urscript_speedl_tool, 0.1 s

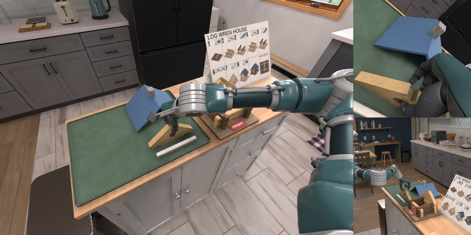R -25 449 383, -1 100 0, -48 0 87, 21, tips 15 22 124, 16 72 125, 7 44 74, -10 40 66, -21 39 59. Base. Head -18 46. Camera 1450, 0 73 69, 100 0 0

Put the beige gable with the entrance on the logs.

speedl(in_tool([0.002, 0.003, 0.024, 0.00, 0.00, 0.00]), a=5)
rq_move(209)
set_thumb([0.000, 0.021, -0.005])
set_index([0.004, -0.021, -0.005])
set_middle([0.000, 0.000, 0.000])
set_ring([0.000, 0.000, 0.000])
set_little([0.000, 0.000, 0.000])
set_base([0.000, 0.000, 0.00])
set_head([0.00, 0.00])
